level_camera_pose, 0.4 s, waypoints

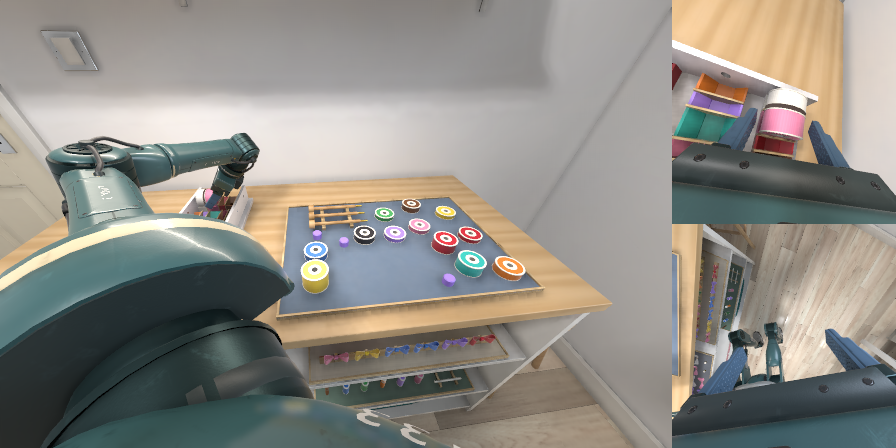R 458 79 -78, 0 100 0, 66 0 -75, 110. L -381 347 609, -68 73 11, -11 -24 96, 72. Base. Head 49 37. Camera 1186, 0 60 80, 100 0 0
R614520230500600500566500425110 L405587402432573511489476596072 B500500500 E500500

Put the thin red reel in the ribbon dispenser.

L409575401437576512491477597072
